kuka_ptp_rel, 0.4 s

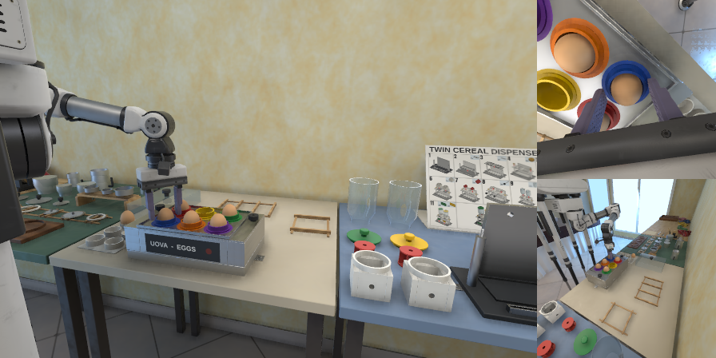R joints -65 104 93 139 83 78 55, 558 -25 117, 0 0 -100, -79 61 0, 57. Torso joints 648. Base. Camera -29 -446 370, 94 23 -23, 24 -97 1

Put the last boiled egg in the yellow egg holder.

PTP_REL {A1 -1.06, A2 1.39, A3 -3.83, A4 -0.43, A5 -3.82, A6 1.53, A7 1.28}
